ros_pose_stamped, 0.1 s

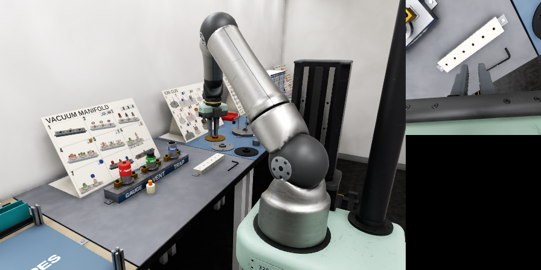R -358 -428 144, 0 0 -100, -84 54 0, 15. Base. Camera 582 109 494, -81 -50 -31, -53 85 -1
pose: {position: {x: -0.3578, y: -0.4281, z: 0.1440}, orientation: {x: 0.481, y: -0.877, z: 0.002, w: 0.001}}
gripper: {position: 0.0154}
base: {forward: 0.0000, left: 0.0000, turn_left: 0.000}

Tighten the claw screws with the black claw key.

pose: {position: {x: -0.3971, y: -0.3873, z: 0.1423}, orientation: {x: 0.604, y: -0.797, z: 0.002, w: 0.000}}
gripper: {position: 0.0184}
